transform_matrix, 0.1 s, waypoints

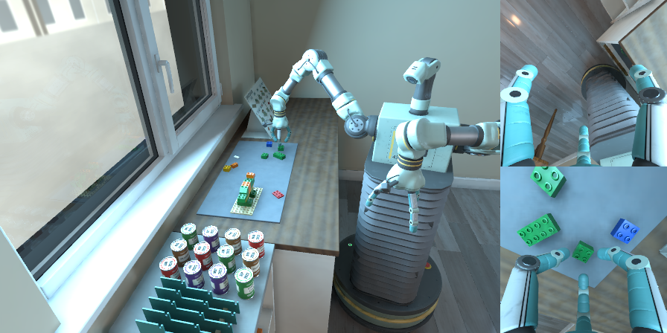R -120 -642 64, 0 1 -100, -97 -26 -1, 49, tips 0 -33 147, 28 16 146, -28 16 146. L 510 -16 240, 0 0 -100, 0 -100 0, 142, tips 0 82 147, 71 -41 147, -71 -41 147. Base. Camera 1325 -52 841, -75 -41 -51, -44 89 -7
right matrix: 0.257 -0.966 0.005 -0.120 -0.966 -0.257 0.007 -0.642 -0.005 -0.006 -1.000 0.064; gripper: 0.049; thumb: 0.000 -0.033 0.147; index: 0.028 0.016 0.146; middle: -0.028 0.016 0.146
left matrix: 1.000 0.000 -0.002 0.510 0.000 -1.000 0.002 -0.016 -0.002 -0.002 -1.000 0.240; gripper: 0.142; thumb: 0.000 0.082 0.147; index: 0.071 -0.041 0.147; middle: -0.071 -0.041 0.147
base: 0.000 0.000 0.000

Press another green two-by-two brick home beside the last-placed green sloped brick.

right matrix: 0.257 -0.966 0.002 -0.121 -0.966 -0.257 0.005 -0.642 -0.004 -0.003 -1.000 0.062
left matrix: 1.000 0.000 -0.001 0.510 0.000 -1.000 0.001 -0.016 -0.001 -0.001 -1.000 0.241
